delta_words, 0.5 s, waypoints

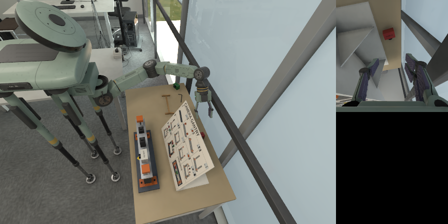R 240 722 604, 16 88 -46, 99 -13 9, 66. Base. Camera 939, 3 76 65, 100 -4 0

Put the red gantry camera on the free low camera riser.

R right 1 down 141 away 7 tipnear 7 ccw 13 tipleft 6 B500500500
